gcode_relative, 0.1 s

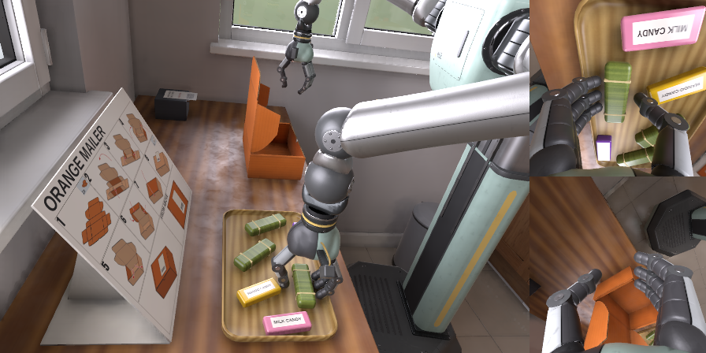R 502 -241 977, 1 -1 -100, -94 34 -1, 47, tips 0 -33 145, 23 32 147, 0 32 147, -23 32 146. L 453 485 821, 0 0 -100, 99 13 0, 47, tips 0 33 145, 23 -32 146, 0 -31 146, -23 -30 146. Base. Camera 549 970 1336, 0 -85 -52, -99 -8 12

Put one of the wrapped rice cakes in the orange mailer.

T1 G91 G1 X0.0 Y-0.3 Z-0.1 A0.0 B0.0 C0.0 S47.7
T2 G91 G1 X0.0 Y0.0 Z0.0 A0.0 B0.0 C0.0 S47.8
